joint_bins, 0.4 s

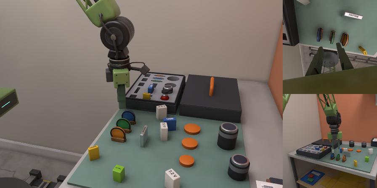R joints -2 31 117 1 33 -18, 739 23 930, 0 1 -100, 34 -94 -1, 38. Torso joints 586. Base. Camera 940 -691 1332, -16 88 -44, 98 18 -1

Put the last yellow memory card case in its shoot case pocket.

157 125 139 129 119 63 69 128 128 128 128
